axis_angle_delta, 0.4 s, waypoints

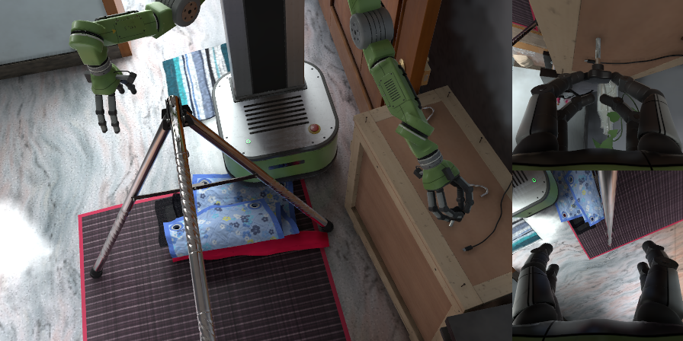R 347 -488 795, 11 5 -99, 93 -36 8, 126, tips 18 -74 147, 18 74 147, -18 74 147, -18 -74 147. L 797 346 667, 68 35 -64, -45 89 0, 36, tips 18 25 146, 18 -26 146, -18 -11 142, -18 11 142. Camera 1465 -229 2064, -55 5 -84, 19 98 -6

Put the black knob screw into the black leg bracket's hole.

right position: 0.0 0.0 0.1; rotation: -0.31 -0.95 -0.03 0.1
left position: 0.0 0.0 2.0; gripper: 2.1; thumb: 0.0 -1.0 -0.3; index: 0.0 1.5 -0.4; middle: 0.0 -0.1 0.1; ring: 0.0 0.1 0.1
